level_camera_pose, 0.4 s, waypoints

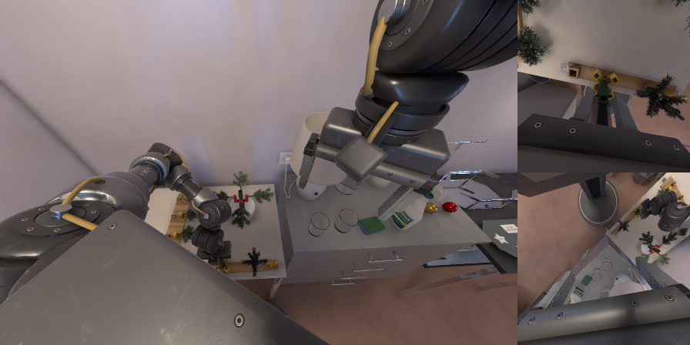R 128 220 155, 0 100 0, -88 0 48, 110. L -154 728 207, 0 100 0, 100 0 5, 35. Base. Camera 869, 0 74 67, 100 0 0
R532555289500600500412500548110 L462682302500600500600500505035 B500500500

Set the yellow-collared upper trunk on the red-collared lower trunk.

L461687302500600500600500505035
